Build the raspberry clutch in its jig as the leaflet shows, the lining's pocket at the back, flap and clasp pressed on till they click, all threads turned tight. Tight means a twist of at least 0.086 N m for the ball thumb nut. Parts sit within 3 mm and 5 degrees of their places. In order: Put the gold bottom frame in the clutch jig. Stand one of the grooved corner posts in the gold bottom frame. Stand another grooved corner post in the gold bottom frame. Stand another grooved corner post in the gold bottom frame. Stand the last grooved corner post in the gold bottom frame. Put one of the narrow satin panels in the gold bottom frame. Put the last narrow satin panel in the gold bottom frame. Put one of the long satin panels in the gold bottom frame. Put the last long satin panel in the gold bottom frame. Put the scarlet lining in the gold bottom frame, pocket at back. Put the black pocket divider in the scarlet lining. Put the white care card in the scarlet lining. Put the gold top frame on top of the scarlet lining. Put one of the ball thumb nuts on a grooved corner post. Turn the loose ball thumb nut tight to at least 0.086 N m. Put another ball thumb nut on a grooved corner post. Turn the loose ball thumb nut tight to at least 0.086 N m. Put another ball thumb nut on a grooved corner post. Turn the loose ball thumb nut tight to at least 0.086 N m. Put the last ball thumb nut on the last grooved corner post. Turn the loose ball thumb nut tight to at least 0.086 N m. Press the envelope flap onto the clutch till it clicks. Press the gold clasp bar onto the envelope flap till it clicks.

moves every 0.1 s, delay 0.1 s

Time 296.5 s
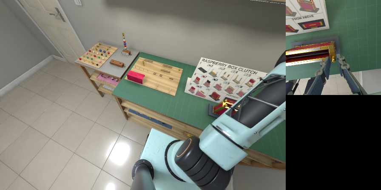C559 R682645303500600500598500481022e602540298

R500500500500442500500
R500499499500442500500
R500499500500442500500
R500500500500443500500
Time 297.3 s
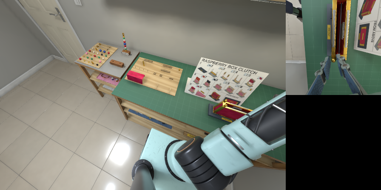C559 R682645303500600500501500600022e606535285

R500500500500443500500
R500500500500443499500
R500500500500442500500
R499500499500443500500
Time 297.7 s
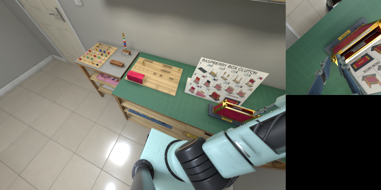C559 R683645303500600500425500566022e608533278

R500500500500442500500
R500500500500442500500
R500500500500442500500
R500501500500442500500
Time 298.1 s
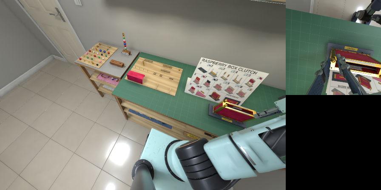C559 R682645303500600500401500485022e611533272

R500501500500442500500
R500500500500442500500
R500500499501443500500
R500500499501442500500
